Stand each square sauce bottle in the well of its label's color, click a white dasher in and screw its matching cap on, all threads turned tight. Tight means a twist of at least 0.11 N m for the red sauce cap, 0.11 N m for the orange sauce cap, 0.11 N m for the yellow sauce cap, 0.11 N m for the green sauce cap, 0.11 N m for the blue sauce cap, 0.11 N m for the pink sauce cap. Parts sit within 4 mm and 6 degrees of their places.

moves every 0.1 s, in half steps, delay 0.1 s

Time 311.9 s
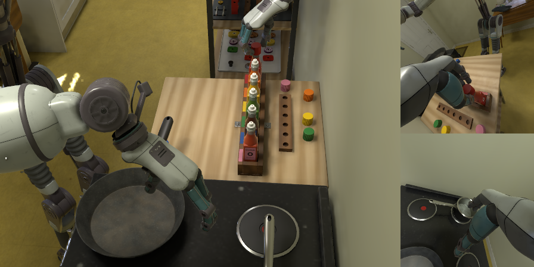C545 R480688394500600500584500445119t521486652i530630654m506630655e344647391 L533722571499600503579499561038t521471653i534414655m509412654e483644655

L497490503496390499500m500501500e427506603
L498496501496400499500e431510589
L498498499496410499500
L499498498496418499500
L498500499498426499500
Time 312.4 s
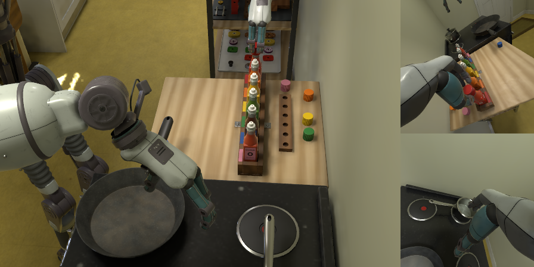C545 R480688394501600500584499445119t521486652i530630654m506630655e343646392 L532720571498600501500499600037t521471653i534413655m509413654e466645678

L500498500499432498500
L500498500499436498500
L498498499499438498500
L498500499499438498500
L498500499501438498500
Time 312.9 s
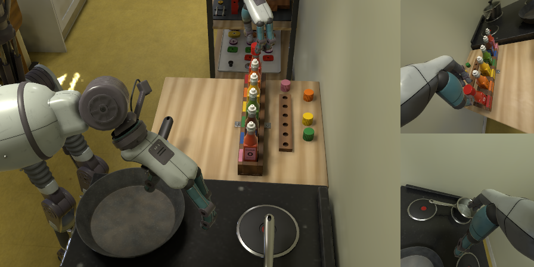C545 R480688394500600500584499445119t521486652i530630654m506630655e344646392 L532720571499600499443500582037t521471653i534413655m509413654e458647687

L501500498501438498500
L501500498501436498500
L499500498501430498500
L501500498502424499500e532486471
L501500498502420499500
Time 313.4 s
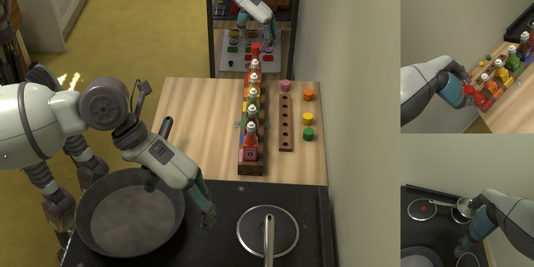C545 R480688394500600500584499445119t521486652i530630654m506630655e344646392 L532720571500600498406500535037t521471653i534413655m509413654e458648686

L501498498502412499500
L501500496502402501500e569474419
L501500496504404501500
L502500499506416500500
L500502500506446500500
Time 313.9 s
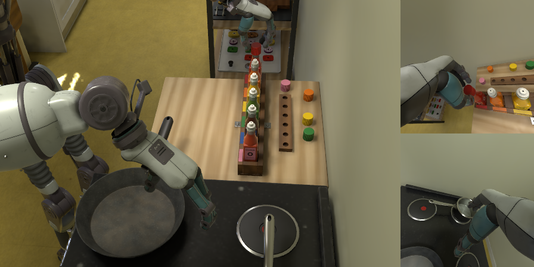C545 R480688394500600500584499445119t521486652i530630654m506630655e344646391 L532720571500600498410499456037t521471653i534413655m509413654e473642670

hold
hold
hold
hold
hold
